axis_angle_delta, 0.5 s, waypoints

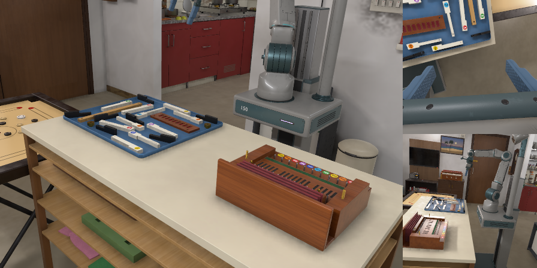R 315 -303 401, 12 -33 -94, -11 -94 32, 110. Base. Camera 1388 765 551, -69 -60 -39, -67 74 4

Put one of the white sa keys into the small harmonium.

position: 4.4 0.1 1.2; rotation: -0.91 0.41 0.00 9.4
base: 0.0 0.0 0.0
